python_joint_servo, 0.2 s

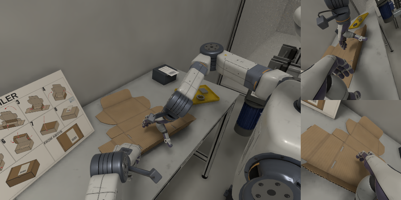R joints 90 27 -103 122 59 -92 119, 443 -60 62, -14 6 -99, 92 -36 -16, 96, tips 15 -36 106, 21 130 107, 4 130 108, -12 131 104, -31 125 83. L joints 64 69 -73 128 91 -44 -18, 416 143 101, 6 -16 -99, -34 93 -17, 45, tips 15 -16 125, 21 -76 125, 4 -77 125, -12 -78 122, -27 -79 109. Torso joints 685. Base. Camera 171 491 675, 41 -71 -57, -84 -54 7
right.servo_j([1.574, 0.474, -1.792, 2.136, 1.021, -1.613, 2.078])
right.gripper.move(0.096)
right.move_thumb(0.015, -0.036, 0.106)
right.move_index(0.021, 0.130, 0.107)
right.move_middle(0.004, 0.130, 0.108)
right.move_ring(-0.012, 0.131, 0.104)
right.move_little(-0.031, 0.125, 0.083)
left.servo_j([1.112, 1.212, -1.267, 2.242, 1.595, -0.774, -0.312])
left.gripper.move(0.045)
left.move_thumb(0.015, -0.016, 0.125)
left.move_index(0.021, -0.076, 0.125)
left.move_middle(0.004, -0.077, 0.125)
left.move_ring(-0.012, -0.078, 0.122)
left.move_little(-0.027, -0.079, 0.109)
torso.move(0.685)
base.move(0.000, 0.000, 0.000)

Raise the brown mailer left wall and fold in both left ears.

right.servo_j([1.660, 0.496, -1.746, 2.161, 1.110, -1.616, 2.005])
right.move_index(0.021, 0.130, 0.106)
right.move_little(-0.030, 0.125, 0.083)
left.servo_j([1.122, 1.213, -1.261, 2.246, 1.603, -0.783, -0.306])
left.gripper.move(0.046)
left.move_thumb(0.015, -0.017, 0.124)
torso.move(0.681)
